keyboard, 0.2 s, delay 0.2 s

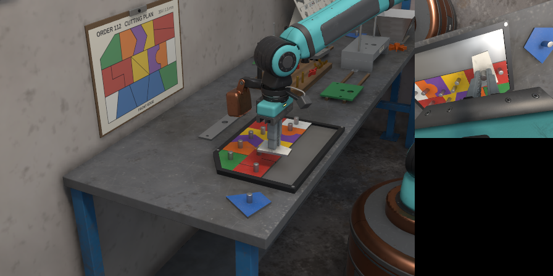R 145 604 1198, -1 100 1, -53 0 -85, 13. Base. Camera 1465, -2 44 90, 100 4 0

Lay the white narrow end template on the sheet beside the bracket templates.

> d1 f14 s7 x13
